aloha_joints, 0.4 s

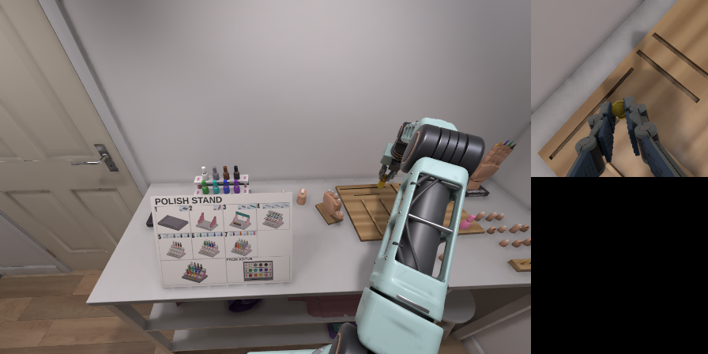R joints 34 58 4 57 -3 41 1, 684 -405 127, 35 -21 -91, -51 -86 0, 15. Torso joints 417. Base. Head -2 40. Camera 5 132 713, 76 -3 -65, -3 -100 0
[0.588, 1.019, 0.062, 0.995, -0.058, 0.709, 0.011, 0.11, 0.417, 0.000, 0.000, 0.000, -0.034, 0.703]

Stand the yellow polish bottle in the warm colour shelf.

[0.422, 0.801, -0.022, 1.263, -0.074, 0.674, 0.218, 0.06, 0.417, 0.000, 0.000, 0.000, -0.035, 0.704]
